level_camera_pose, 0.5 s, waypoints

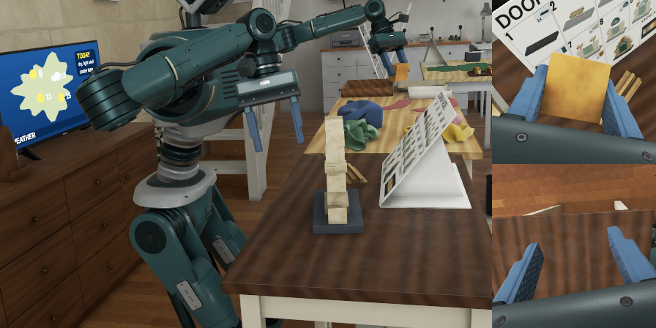R 43 232 1008, 14 96 -23, -98 17 11, 66. L 455 210 1766, 23 87 -44, -89 1 -46, 50. Base. Camera 522, -2 26 97, 100 7 0
R511558502514596477402517511066 L614552692523587456411501454050 B500500500

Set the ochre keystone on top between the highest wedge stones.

L585553649510586451402500480041
